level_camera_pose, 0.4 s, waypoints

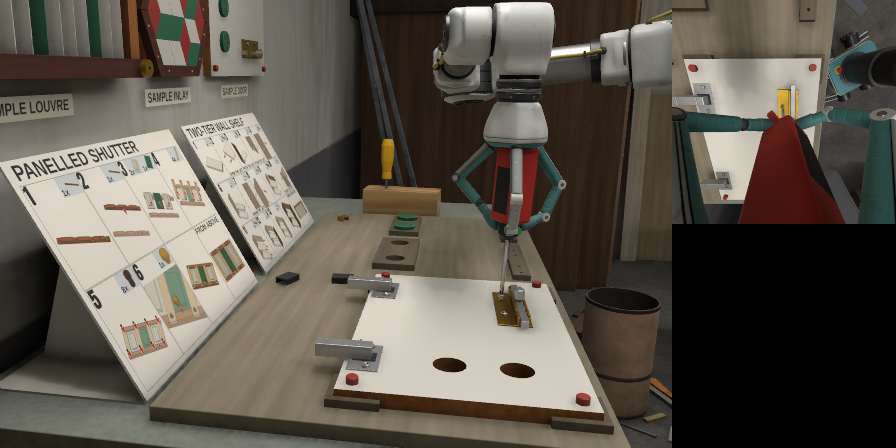R 245 239 875, 0 100 0, 76 0 -65, 25, tips 0 -18 166, 18 11 166, -15 9 166. Base. Camera 360, 0 23 97, 100 -1 0
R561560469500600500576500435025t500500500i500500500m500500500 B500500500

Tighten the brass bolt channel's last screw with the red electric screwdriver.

R561561469500600500576500435010t500520489i471487479m521485484
